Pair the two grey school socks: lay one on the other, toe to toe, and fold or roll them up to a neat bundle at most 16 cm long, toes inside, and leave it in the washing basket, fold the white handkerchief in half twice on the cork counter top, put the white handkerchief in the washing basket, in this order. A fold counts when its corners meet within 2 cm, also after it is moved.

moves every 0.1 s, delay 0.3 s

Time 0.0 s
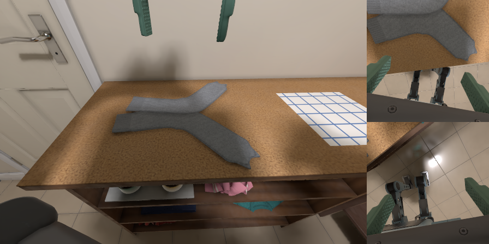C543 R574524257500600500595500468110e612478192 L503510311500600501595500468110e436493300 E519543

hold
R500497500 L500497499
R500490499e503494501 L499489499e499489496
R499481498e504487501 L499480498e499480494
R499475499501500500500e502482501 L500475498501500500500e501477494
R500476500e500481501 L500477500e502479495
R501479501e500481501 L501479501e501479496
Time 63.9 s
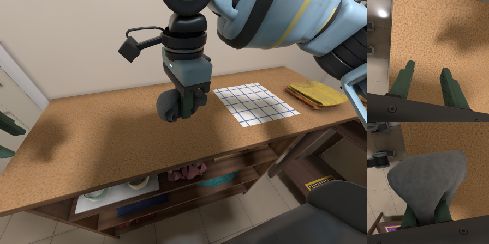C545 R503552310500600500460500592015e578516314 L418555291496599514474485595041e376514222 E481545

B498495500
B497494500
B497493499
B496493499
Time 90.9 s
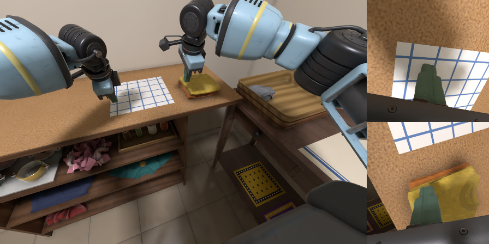C545 R500567374489594532468466589000e570528317 L439575356488594532468466589000e415524268 E481545

R486506500
R496501500
hold
hold
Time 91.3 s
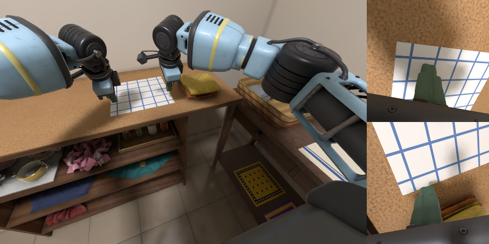C545 R485574373489594532468466589000e558530317 L439575356488594532468466589000e415524268 E481545

R500502500 L500502500
R498510498 L500510500
R497517497 L500517499
R498518497 L499518499
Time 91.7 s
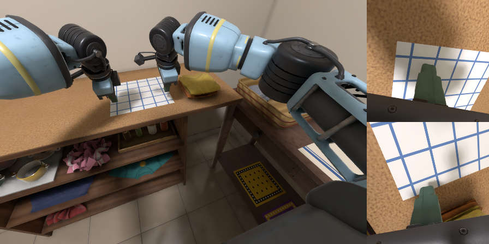C545 R485574373488594532469466589000e558530317 L439574356488594532468466589000e415524268 E481545

R499514498 L499513500
R499507499 L500504499
R499503500
R499502500
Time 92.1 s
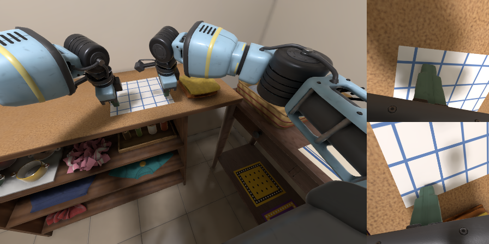C545 R484581372489594532468466589000e559534317 L439581356488594532468466589000e414527268 E481545

R500502501 L500501500
hold
hold
hold
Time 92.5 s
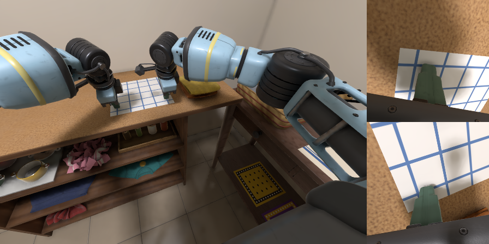C545 R483583372488594532468466589000e558535318 L439581356488594532468466588000e414527268 E481545

R500500500 L500501501
R500501500
R500502501 L500501500
R499502501 L500502500
R499502500
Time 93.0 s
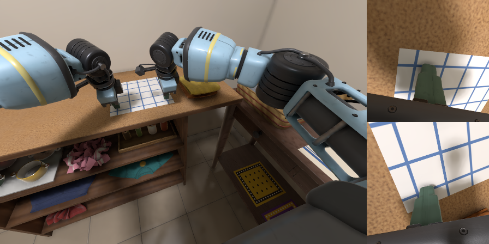C545 R484583372488594532468466589000e558535318 L439582356488594532468466589000e414527268 E481545

R500502500
hold
hold
hold
L499501501
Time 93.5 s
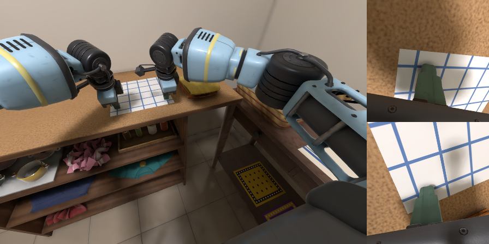C545 R483583372488594532469466589000e558535318 L439582356488594532468466589000e414528268 E481545

hold
hold
L500502501
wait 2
R501503498 L501502498
R502503493 L503502492
R505502485 L505502485
R508502477 L508502478
R509502473 L510502474
R510502473 L510502473
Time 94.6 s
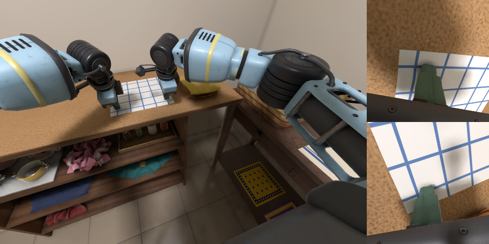C545 R484583370488594532469465588000e561535318 L440582354488594532468465588000e411527266 E481545

R510502473500500499500 L509501473
R510502473 L509502472
R508502475 L508502475
R507502481 L507501481
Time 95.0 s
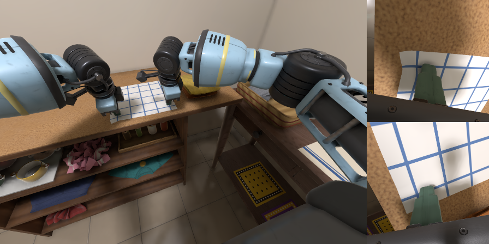C545 R488583360488594533469465588000e570535318 L443582344488594533468465588000e405524262 E481545

R504502488 L505501488
R502502494
hold
hold
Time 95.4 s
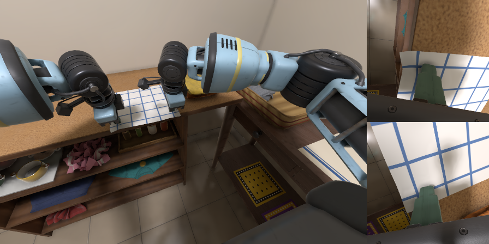C545 R491583351488594533469465588000e574535318 L447582335488594533468465588000e402523259 E481545

hold
R501501499 L500500499
R501494499 L500494499
R501488498501500500500 L500487499501500500500
R504488493509500503500 L501488493509500503500
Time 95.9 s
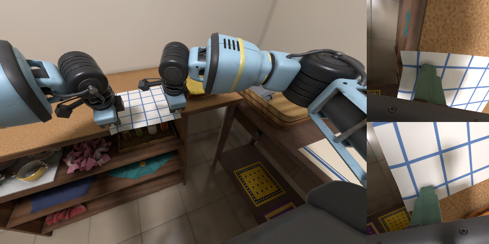C545 R491583350488594533469465588000e574534318 L447582334488594532468465588000e401523259 E481545

R507493486518500506500e523496497 L503494485517500506500
R509496483522500508500e524496496 L504498481522500508500
R509497482523500508500e522502497 L504499481523500508500
R508500483523500508500e515508498 L504502481523501508500
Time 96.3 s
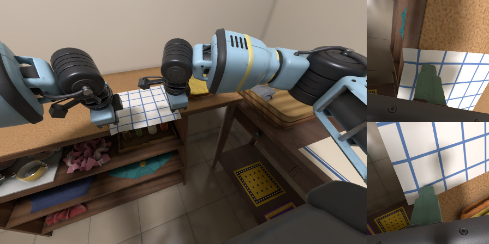C545 R493579347485588545470452583000e579533317 L447578331484588544470453583000e398519256 E481545

R507502483524500508500 L504503482523500509500
R507504482524500508500 L506506482524500509500
R507509482523500508500 L507510483523500508500
R505508487519500507500 L505508487519500506500e511515514
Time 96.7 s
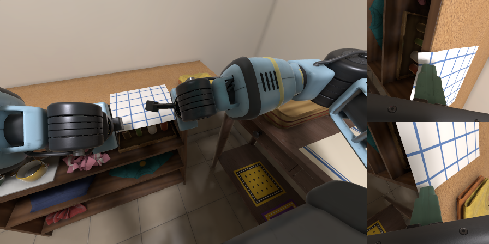C545 R497579339474564572478423560000e586535316 L449579322474564572479423561000e396519254 E481545

R503506491513500505500 L503506491513500505500e512511512
R501503495507500502500 L502503495507500503500
hold
hold
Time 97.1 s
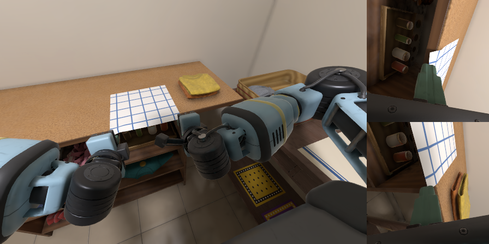C545 R499583333469539587487408537000e585544317 L451582316469539587487408536000e400526259 E481545

R500501501500500500500
hold
hold
R501500500500500500540 L500500500500500500540
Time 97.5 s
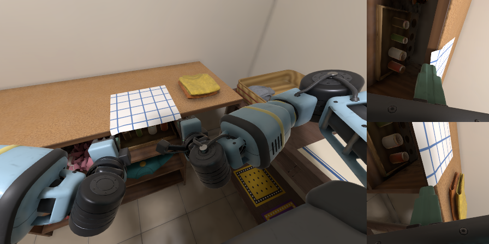C545 R499583332468537587488407535000e585544317 L452583316469537588488407535000e401527260 E481545

R501500500500500500540 L500500500500500500540
R500500500500500500540 L500500500500500500540
R500500500500500500536 L500500500500500500540
L500500500500500500540
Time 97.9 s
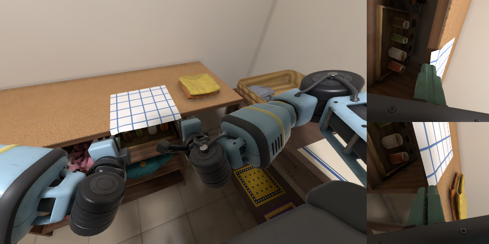C545 R500583332468537587488407535017e585545317 L452583316469537588488407535000e401527260 E481545

R500500500 L500500500500500500540
L500500500500500500540
hold
hold
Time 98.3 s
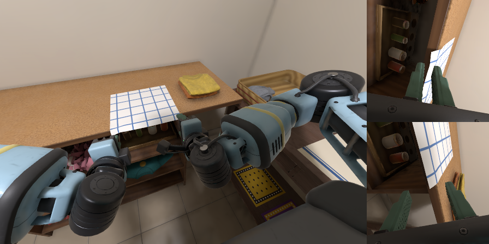C545 R500583332468537587488407535053e585545317 L452583316469537588488407535028e401527260 E481545

hold
L500500501
R498501503 L498501503
R495503508501500500500 L496502508
R493502516 L493501516501500500500
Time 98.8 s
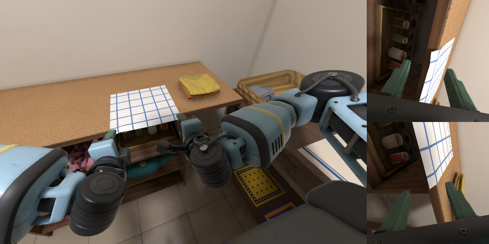C545 R500583332468537587488407535053e585545317 L452583316469537588488407535053e401527260 E481545

R492500523 L492500523
R492499523e499496500 L492500522
R493500518e499495501 L493500518
R496500510 L496499510
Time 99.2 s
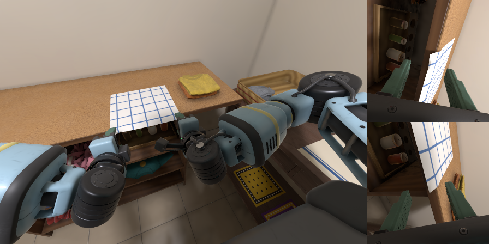C545 R497584337468536588488407534053e585545317 L449583321469536588488407534053e400527259 E481545

L499499503
hold
hold
R500500500500500500460 L500501500500500500460
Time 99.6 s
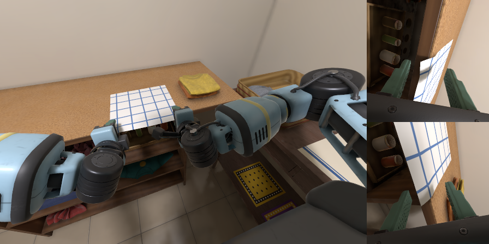C545 R495583344468536588488407534053e584543317 L447583327469536588488407534053e399527259 E481545

R500500500500500500460 L500500500500500500460
R500500500500500500460 L500500500500500500460
R500500500500500500465 L500500500500500500471
hold
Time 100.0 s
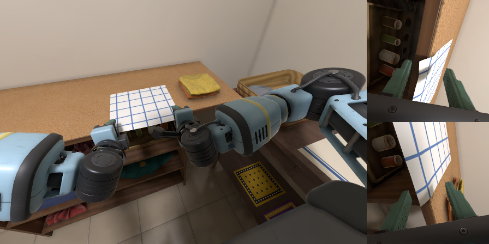C545 R495583344468536588488407534042e584543317 L447583327469536588488407534036e399527259 E481545

hold
hold
hold
R501489498498500499500 L501488498498500499500e499487496
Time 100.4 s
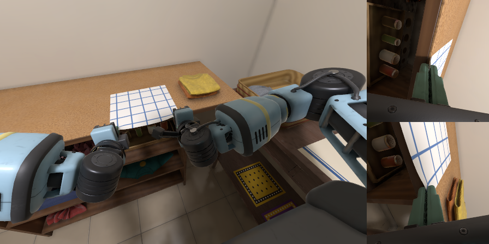C545 R495583344468536588488407534001e584543317 L447583327469536588488407534002e399527259 E481545

R502476495495500499500 L502476496495500498500
R503464493494500498500 L502464493494500498500
R503458492493500497500e506470497 L503458491493500498500
R502455491492500497500 L503455491492500497500
R503455490492500497500 L504455491492500497500
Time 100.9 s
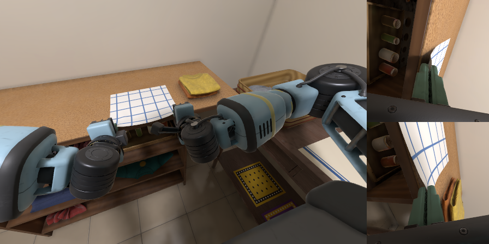C545 R495576342469541586487409538001e586537317 L448576326469541586486409538002e398519255 E481545

R503455490492500497500e504469493 L504455492492500497500e494481485
R504456491492500497500e503469492 L503456492492500497500e494492490
R503456491492500497500e502472492 L502456492492500497500e495496493
R503457491491500497500e500474492 L503456492492500497500e499498497
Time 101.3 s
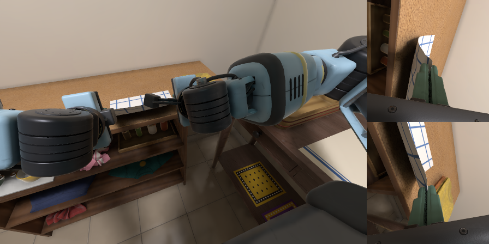C545 R497556338471551581482414548001e588523314 L449555322472551581483414548002e395508248 E481545

R503455493491500497500e497475491 L503455493492500497500e503492497
R502456494492500498500e496478492 L502456494492500498500
R501465495493500498500e495481493 L501463496494500498500
R501475497495500498500 L501474497495500498500
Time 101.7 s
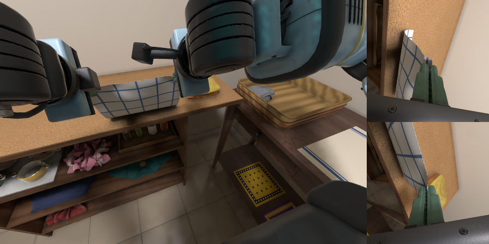C545 R498537334473562574479422558001e588512311 L450536318474562574479422559002e394506245 E481545

R500487499 L500488499
hold
hold
hold
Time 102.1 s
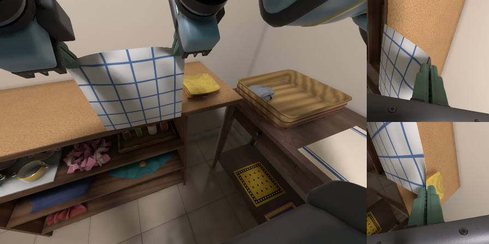C545 R499523333475569568476428565001e586506308 L451522316477570568477428566002e397500244 E481545

hold
hold
hold
R500501501
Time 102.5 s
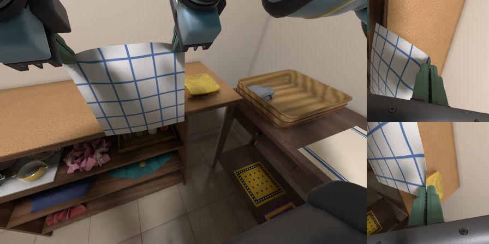C545 R499522332475569568476428565001e586506308 L451522316476570568477428566002e397500244 E481545

hold
hold
hold
hold
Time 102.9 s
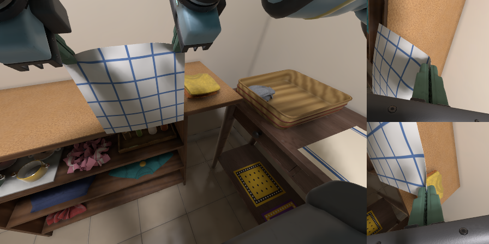C545 R499523333475569568476428565001e586506308 L451522316476570568477428566002e397500244 E481545

R500512502497500499500 L500513502497499499500
R498526505494500498500 L499527505495499498500
R495537513492500497500 L496536513492500498500
R492540521490500497500 L492539521490501497500
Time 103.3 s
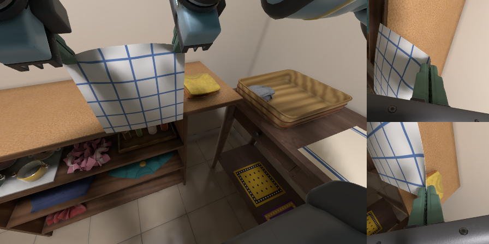C545 R499523333475570568476428565001e586507309 L451522316476570568476428566002e397501245 E481545

R490534530490500496500 L489534530490500496500
R487527537490500496500e482511507 L487527537491500496500
R486526538492500498500 L486525538493500497500
R487528537495500499500 L486528537495500498500
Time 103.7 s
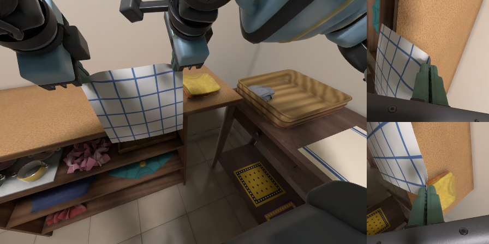C545 R497537338478578559474437573001e584513312 L449536322479578559474437573002e396507248 E481545

R488532536498500499500 L488532535
R488534534 L489534534
R488535533 L489535533
R488534533 L488534533
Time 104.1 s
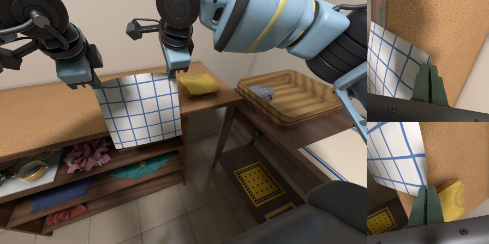C545 R490551356482585549471448580001e574521316 L442550340483585549471448580002e401518257 E481545

R487531535e479515502 L487531535
R487527537 L487527537
R488519534 L489518534
R490511528 L490511528
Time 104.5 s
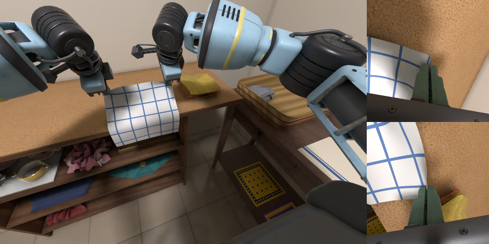C545 R485566371483586549471448580001e565530318 L437566355483585549471448580002e406527264 E481545

R492505520 L493505521
R494503513 L496502514
R497501507 L499500507
hold
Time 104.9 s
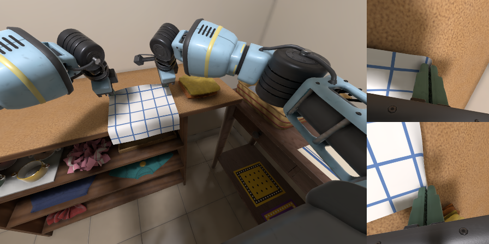C545 R480574385483585549471448580001e554534317 L432574368483586549471448580002e416532269 E481545

hold
hold
hold
R500500500499500500500
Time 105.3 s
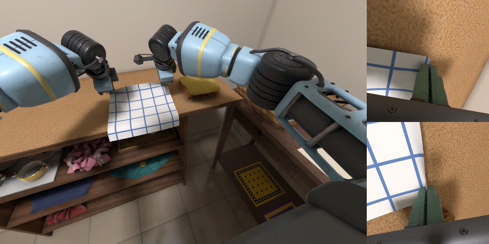C545 R479575388482585550471447580001e552535317 L432574371483585549471448580002e417533270 E481545

hold
hold
hold
R498500506 L497500509
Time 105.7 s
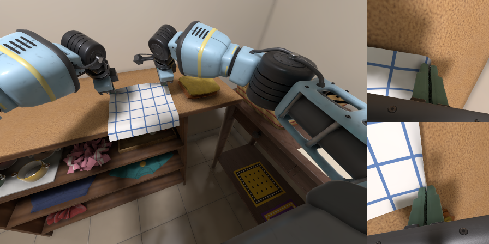C545 R479575388482585549471448580001e552535317 L432574371483585549471448580002e417533270 E481545

R495500513 L494500517
R494501515 L496501512
R495500513 L498500504
R497499507
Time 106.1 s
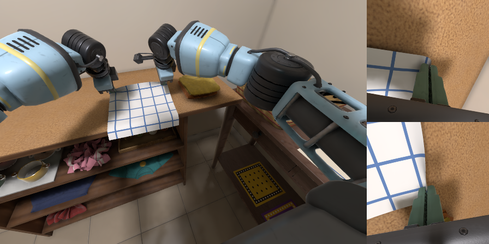C545 R478575390482585549471448580001e548535316 L430574374483585549471448580002e423533272 E481545

hold
hold
hold
hold
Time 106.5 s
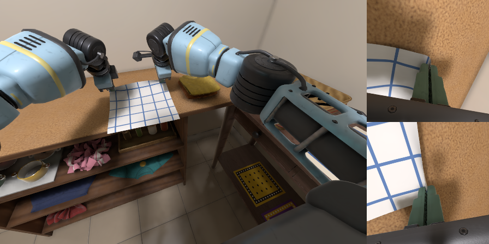C545 R477575394482585549471448580001e543535314 L430574375483585549471448580002e424533273 E481545

R500500500
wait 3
R502496492502500501500 L503496491502500501500
R506492482504500501500 L506491480504500502500
R509488475505500502500e543491508 L508487472506500502500
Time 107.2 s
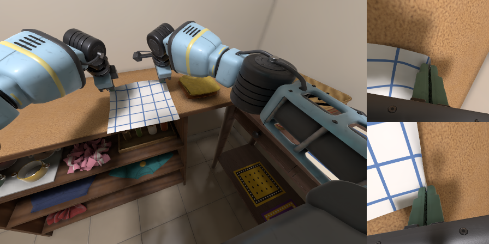C545 R477575394482585549471448580001e543535314 L430574375483585549471448580002e424533273 E481545

R509487471505500502500e539489505 L510486468506500502500e465486479
R510489468506500502500e537491503 L510490464508500502500e466486479
R510490466507500502500e534493501 L511493462510500503500
R511494465509500503500e532497500 L512499461512500504500
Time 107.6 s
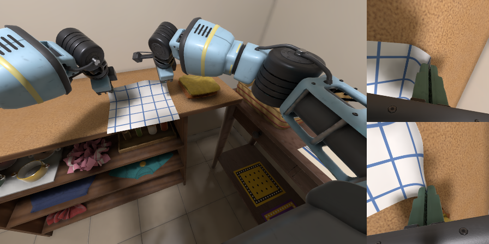C545 R480570384480581555473441576001e559532317 L433569365480580557473440575002e408529265 E481545

R511498465512500504500e531499499 L512503461514500506500e487499490
R511504466514500505500 L512508463516500506500e483505487
R510507467514500505500 L512513464516501506500
R509510467514500505500 L512517465516501505500
